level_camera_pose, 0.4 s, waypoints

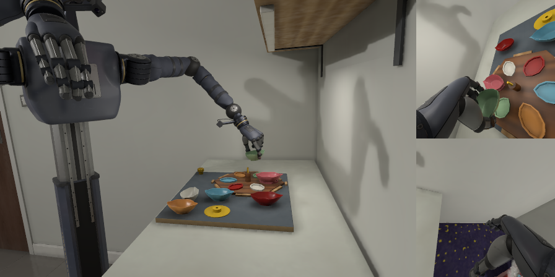R -225 -7 455, 0 100 -1, 63 0 -77, 96, tips 15 -12 123, 21 106 124, 4 106 125, -13 107 122, -28 104 102. L 188 304 1146, 18 98 10, -53 1 85, 31, tips 15 -14 124, 16 -76 125, 6 -45 63, -10 -42 56, -22 -41 51. Base. Camera 1250, -1 19 98, 100 6 0
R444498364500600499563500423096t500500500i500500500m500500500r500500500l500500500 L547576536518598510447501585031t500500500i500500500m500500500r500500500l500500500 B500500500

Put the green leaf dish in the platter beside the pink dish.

L551578538516598514432501573016t502489499i501511499r499499500l501500500
